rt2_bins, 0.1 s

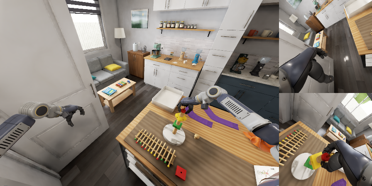R 568 -313 1200, -1 -1 -100, 62 78 -1, 22, tips 14 29 124, 24 66 125, 6 66 125, -10 40 63, -21 40 57. L 496 400 1213, 2 3 -100, -98 20 -1, 74, tips 15 -2 124, 24 -91 125, 7 -91 126, -10 -40 66, -21 -39 60. Base. Head 0 37. Camera 121 -1 1707, 79 0 -61, 0 -100 0

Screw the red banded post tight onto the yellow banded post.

0 128 129 128 128 128 97 234 128 128 128 128 128 128 128 128 128 128 128 128 128 129 127 128 128 128 128 128 128 59 128 128 128 128 128 128 128 128 128 128 128 128 128 128 128 128 128 128 128 128
